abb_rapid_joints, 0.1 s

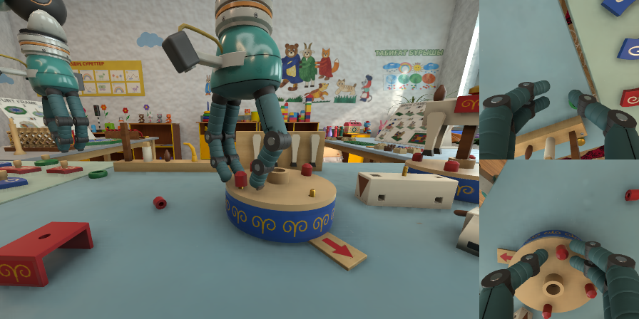R joints 135 41 -84 115 103 -81 52, 382 28 71, 0 0 -100, 65 76 0, 26, tips 0 -23 147, 12 21 147, -12 21 147. L joints 140 102 -105 111 -76 84 103, 470 382 92, 1 0 -100, 36 93 0, 23, tips 0 20 146, 12 -19 146, -12 -19 147. Torso joints 300. Base. Head 6 12. Camera 179 10 129, 97 11 -21, 11 -99 0
T_ROB_R: MoveAbsJ [135.1,40.9,-83.9,114.6,103.3,-81.0,52.3], vmax, fine, tool0;
T_ROB_R: g_MoveTo 26.4;
T_ROB_R: Set_thumb [0.0,-22.7,146.8];
T_ROB_R: Set_index [11.5,21.0,147.5];
T_ROB_R: Set_middle [-11.5,20.7,147.4];
T_ROB_L: MoveAbsJ [139.7,102.4,-104.6,110.9,-75.6,84.1,103.1], vmax, fine, tool0;
T_ROB_L: g_MoveTo 22.6;
T_ROB_L: Set_thumb [0.0,20.4,145.7];
T_ROB_L: Set_index [11.5,-19.3,146.4];
T_ROB_L: Set_middle [-11.5,-19.3,146.7];
Set_torso [299.5];
Set_base [0.0,0.0,0.0];
Set_head [6.3,12.0];

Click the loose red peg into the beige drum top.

T_ROB_R: MoveAbsJ [135.8,41.5,-82.9,114.6,104.5,-81.9,52.0], vmax, fine, tool0;
T_ROB_R: g_MoveTo 21.9;
T_ROB_R: Set_thumb [0.0,-20.4,145.5];
T_ROB_R: Set_index [11.5,18.9,146.3];
T_ROB_R: Set_middle [-11.5,19.3,146.2];
T_ROB_L: g_MoveTo 22.7;
T_ROB_L: Set_thumb [0.0,19.8,145.6];
T_ROB_L: Set_index [11.5,-18.9,147.2];
T_ROB_L: Set_middle [-11.5,-20.0,146.7];
